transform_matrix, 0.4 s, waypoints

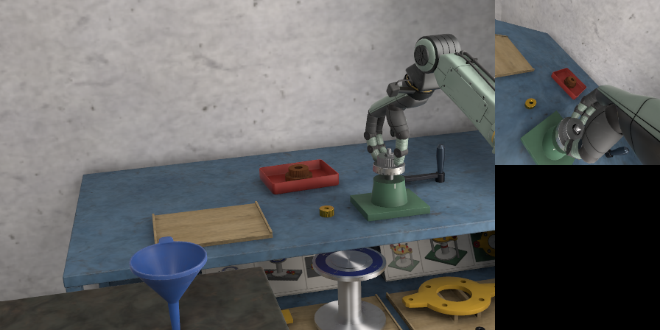R 515 171 124, 0 0 -100, 93 37 0, 41, tips 20 24 149, 31 83 150, 8 84 150, -13 52 68. Camera -846 583 584, 95 -7 -32, -10 -99 -6
matrix: -0.365 0.931 -0.003 0.515 0.931 0.365 -0.002 0.171 0.000 -0.003 -1.000 0.124; gripper: 0.041; thumb: 0.020 0.024 0.149; index: 0.031 0.083 0.150; middle: 0.008 0.084 0.150; ring: -0.013 0.052 0.068

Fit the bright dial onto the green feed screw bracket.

matrix: -0.376 0.927 -0.001 0.514 0.927 0.376 0.000 0.171 0.000 -0.001 -1.000 0.107; gripper: 0.026; thumb: 0.021 0.050 0.142; index: 0.029 0.070 0.146; middle: 0.008 0.070 0.146; ring: -0.014 0.052 0.067
